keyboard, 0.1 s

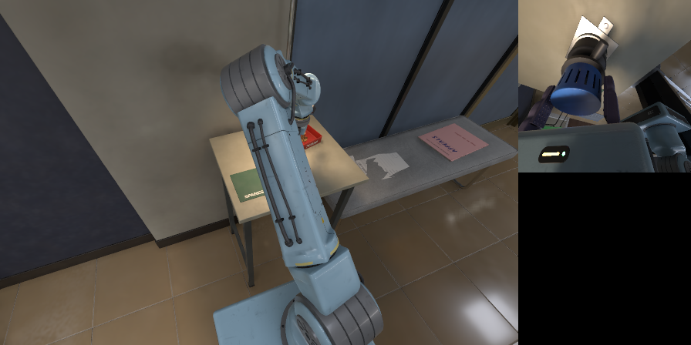R 123 552 629, 1 100 0, 93 0 -37, 72. Base. Camera 681, 0 75 67, 100 0 0

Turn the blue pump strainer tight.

> w6 q11
